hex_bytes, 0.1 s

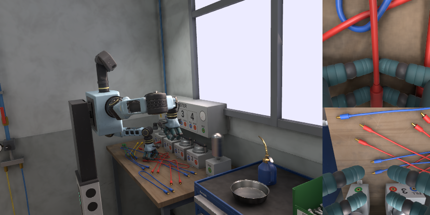R 38 433 1357, -1 100 0, -43 0 90, 23, tips 19 -20 109, 19 20 109, -19 20 109, -19 -20 109. L -118 684 1696, 7 100 -5, -60 0 -80, 0, tips 19 8 108, 19 -9 108, -19 -11 105, -19 12 105. Base. Camera 674, -1 17 99, 100 7 0

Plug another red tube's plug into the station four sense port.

800800800800800800CA18008008008008008008008008008008008008057FD78C800800800FF2800800800800800800800800800800800800800800800
